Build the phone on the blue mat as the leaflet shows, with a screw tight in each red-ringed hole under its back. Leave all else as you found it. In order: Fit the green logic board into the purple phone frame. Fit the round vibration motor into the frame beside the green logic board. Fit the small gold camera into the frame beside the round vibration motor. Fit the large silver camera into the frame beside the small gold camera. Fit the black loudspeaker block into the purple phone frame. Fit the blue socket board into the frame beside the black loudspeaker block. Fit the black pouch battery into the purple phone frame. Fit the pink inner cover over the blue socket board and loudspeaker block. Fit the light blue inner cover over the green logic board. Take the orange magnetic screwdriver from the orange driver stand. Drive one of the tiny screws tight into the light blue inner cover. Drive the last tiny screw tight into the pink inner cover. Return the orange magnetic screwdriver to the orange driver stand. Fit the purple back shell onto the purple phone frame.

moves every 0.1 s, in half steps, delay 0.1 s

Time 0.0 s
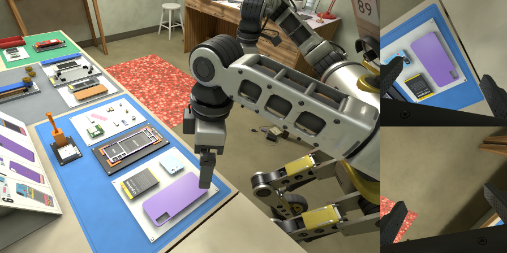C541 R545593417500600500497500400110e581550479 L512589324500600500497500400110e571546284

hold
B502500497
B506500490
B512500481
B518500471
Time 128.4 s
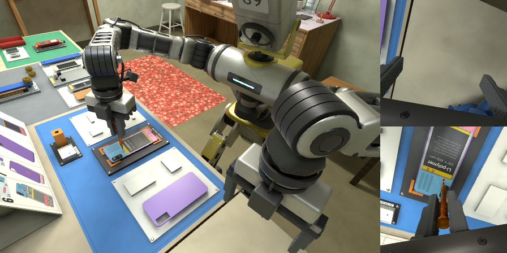C541 R455609362500600500593500463013e443565432 L533589293500600500574500432110e602548307

R498504500502610500500
R500504502500612500500
R500504502500612500500
R500504502500610500500e503488504
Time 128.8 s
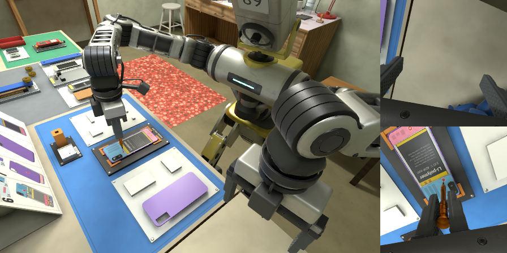C541 R455609362500600500536500407013e444562433 L533589293500600500574500432110e602548307

R500504502500610500500
R500504502500612500500e505484503
R500504500500610500500
R500504500500610500500
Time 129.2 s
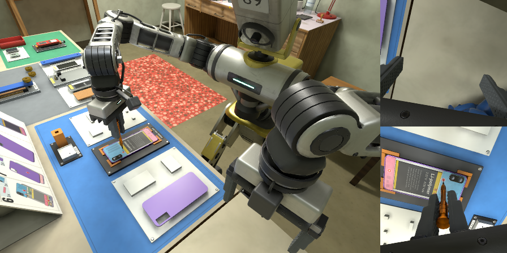C541 R455609362500600500454500411013e445559433 L533589293500600500574500432110e602548307

R502504500500610500500e507484503
R502504500500610500500
R502504500500610500500
R500504500500610500500
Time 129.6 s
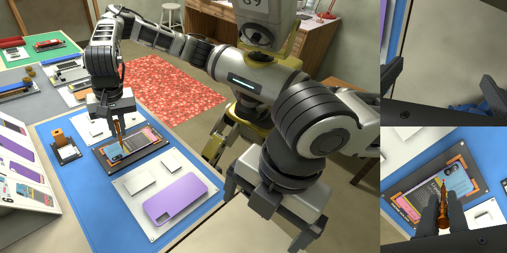C541 R455609362500600500403500474013e446556434 L533589293500600500574500432110e602548307

R500504502500612500500e508482500
R500504500500612500500
R502504500500610500500
R502504500502610500500e510480498
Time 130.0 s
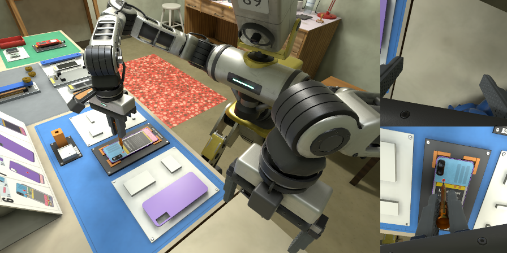C541 R455609362500600499411500546013e448553434 L533589293500600500574500432110e602548307

R502504500502610500500
R500504500500610500500
R500504498500610500500e514480497
R500504498500610500500
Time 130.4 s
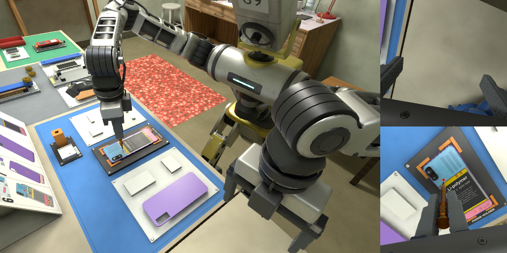C541 R456609362500600500484500599013e450549434 L533589293500600500574500432110e602548307

R500504498500610500500
R500504500500612500500
R498504500500604500500e516476497
R500500500500564500500
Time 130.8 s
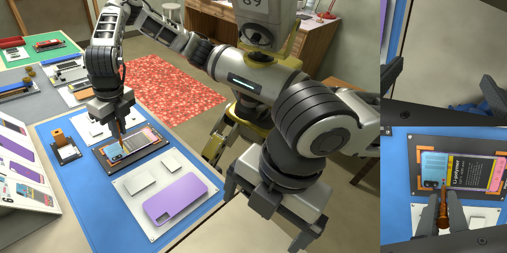C541 R456609362500600500554500584013e453544433 L533589293500600500574500432110e602548307

R500496500500514500500
R500494500500458500500
R500496500500414500500
R500498502500394500500
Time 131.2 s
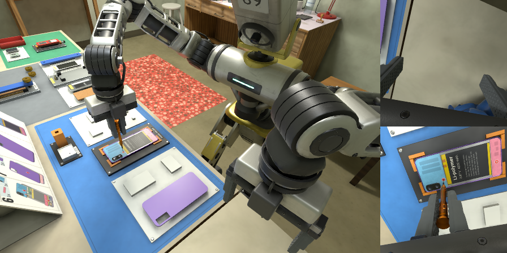C541 R456608362500600500573500569013e454543433 L533589293500600500574500432110e602548307

R500500502500390500500
R500500502500390500500e490518500
R500500500502392500500
R500500500500392500500
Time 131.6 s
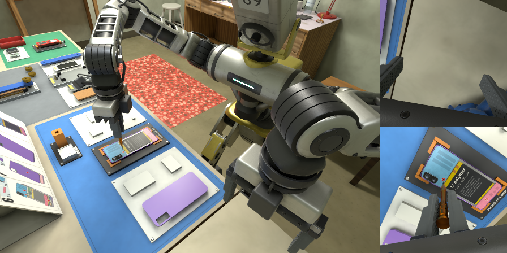C541 R456608362500600500499500600013e451547434 L533589293500600500574500432110e602548307

R498500502500390500500
R498500502500390500500
R500500500500390500500e492514500
R500500500500390500500
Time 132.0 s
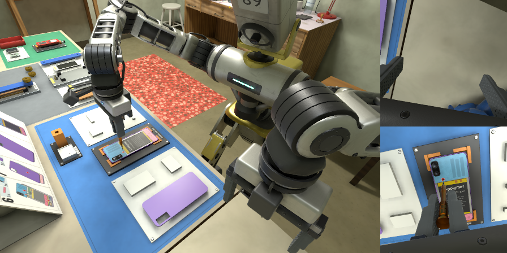C541 R455608362500600500425500567013e448552434 L533589293500600500574500432110e602548307

R498500500500390500500
R498500500500390500500
R498500500500392500500e496512499
R500500500500392500500
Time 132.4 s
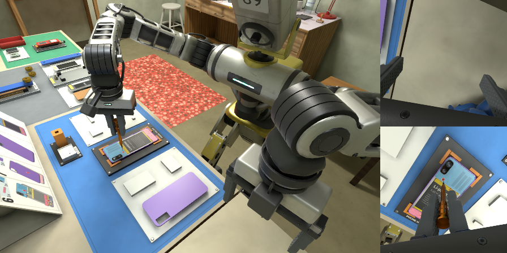C541 R455608362500600500401500489013e446556434 L533589293500600500574500432110e602548307

R500500498500390500500
R500500498500390500500
R498500498500390500500e496510499
R500500500500390500500
